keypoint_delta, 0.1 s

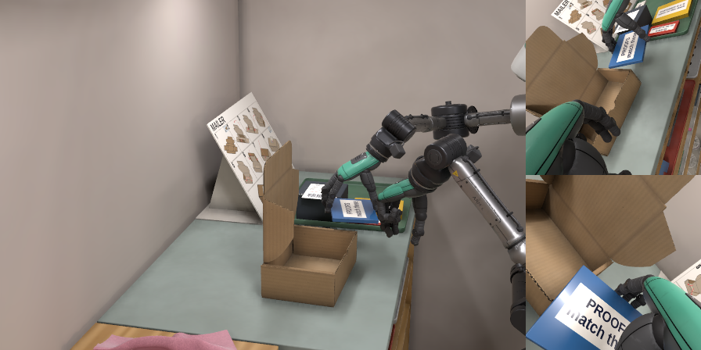R 205 628 1695, 0 100 5, -100 0 0, 96, tips 20 -12 123, 21 104 124, 4 103 124, -14 102 121, -28 111 98. L 272 573 1392, 0 100 -1, 59 0 -81, 44, tips 15 -17 124, 23 -76 125, 6 -76 125, -10 -41 66, -22 -39 59. Base. Camera 736, 0 31 95, 100 1 0

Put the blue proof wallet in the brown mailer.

R479500463490500488512500512t498521504i500495502m501491500r501492501l500501500 L500500500501500500501499500t500501500i500500500m500500500r500500500l500500500
